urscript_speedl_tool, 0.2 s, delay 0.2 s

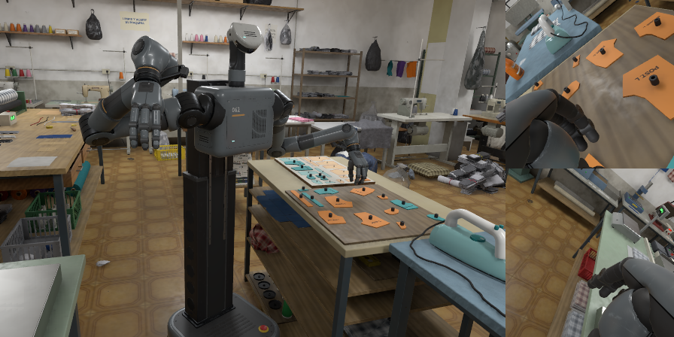R -231 184 871, 0 100 0, 13 0 -99, 96, tips 17 -13 122, 29 106 123, 6 107 125, -18 107 121. L 492 508 1622, -1 100 0, -35 0 94, 28, tips 17 -24 123, 26 -69 124, 6 -69 124, -13 -40 67. Base. Camera 583, 1 28 96, 100 -4 0

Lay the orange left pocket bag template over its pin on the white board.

speedl(in_tool([0.000, 0.000, 0.000, 0.00, 0.00, 0.00]), a=5) # right
rq_move(0) # right
set_thumb([0.000, 0.000, 0.000]) # right
set_index([0.000, 0.000, 0.000]) # right
set_middle([0.000, 0.000, 0.000]) # right
set_ring([0.000, 0.000, 0.000]) # right
speedl(in_tool([-0.056, -0.238, 0.002, -0.02, -0.01, 0.39]), a=5) # left
rq_move(180) # left
set_thumb([0.000, 0.000, 0.000]) # left
set_index([0.000, 0.000, 0.000]) # left
set_middle([0.000, 0.000, 0.000]) # left
set_ring([0.000, 0.000, 0.000]) # left
set_base([0.000, 0.000, 0.00])
